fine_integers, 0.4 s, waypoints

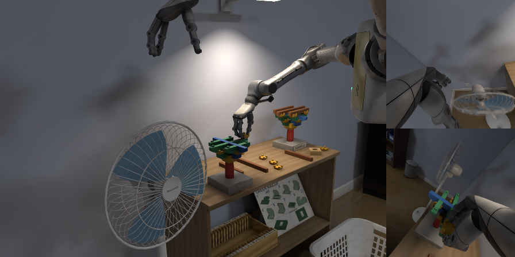R 536 -319 231, -1 3 -100, 58 82 2, 29, tips 15 28 134, 26 72 135, 7 73 135, -11 47 60. L 600 270 629, 0 0 -100, -100 0 0, 104, tips 9 10 133, 25 -112 135, 6 -113 135, -11 -113 131. Base. Camera 272 1029 629, 35 -90 -26, -94 -35 -5
53647,-31858,23058,-9484,-29769,-403,2861,1479,2752,13398,2568,7195,13535,723,7270,13504,-1087,4704,6013,59959,26953,62941,22222,-22203,-25,10370,877,992,13309,2488,-11246,13485,648,-11258,13531,-1135,-11327,13128,0,0,0

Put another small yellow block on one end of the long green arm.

53628,-31919,22660,-9487,-29773,-399,1404,1478,4599,12898,2443,6181,13275,696,6465,13250,-1085,4644,6052,59977,26968,62931,22214,-22196,-22,10370,877,992,13309,2488,-11246,13485,649,-11258,13531,-1135,-11327,13128,1,1,-1
